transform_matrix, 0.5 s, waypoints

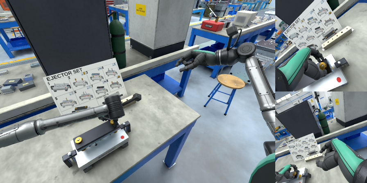R 517 -328 365, 6 84 -55, 100 -8 0, 16, tips 15 25 124, 15 68 125, 6 44 74, -10 40 66, -22 39 60. L 475 -5 146, 0 -2 -100, -93 -36 1, 35, tips 15 -21 124, 24 -72 125, 6 -70 124, -10 -41 66, -21 -39 59. Base. Head -15 39. Camera 93 -21 637, 74 -20 -65, -26 -97 1
right matrix: 0.044 0.997 0.063 0.517 0.544 -0.077 0.836 -0.328 0.838 -0.003 -0.545 0.365; gripper: 0.016; thumb: 0.015 0.025 0.124; index: 0.015 0.068 0.125; middle: 0.006 0.044 0.074; ring: -0.010 0.040 0.066; little: -0.022 0.039 0.060
left matrix: 0.356 -0.935 -0.004 0.475 -0.934 -0.355 -0.021 -0.005 0.018 0.011 -1.000 0.146; gripper: 0.035; thumb: 0.015 -0.021 0.124; index: 0.024 -0.072 0.125; middle: 0.006 -0.070 0.124; ring: -0.010 -0.041 0.066; little: -0.021 -0.039 0.059
base: 0.000 0.000 0.000
head: -0.261 0.682

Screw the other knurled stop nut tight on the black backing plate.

right matrix: 0.045 0.997 0.063 0.517 0.542 -0.077 0.837 -0.329 0.839 -0.003 -0.544 0.365; gripper: 0.015; thumb: 0.015 0.026 0.124; index: 0.015 0.069 0.125; ring: -0.010 0.040 0.065; little: -0.021 0.039 0.059
left matrix: 0.763 -0.647 -0.002 0.473 -0.647 -0.763 -0.006 -0.004 0.002 0.006 -1.000 0.145; gripper: 0.036; middle: 0.006 -0.072 0.125; little: -0.021 -0.039 0.060
base: 0.000 0.000 -0.001
head: -0.261 0.680
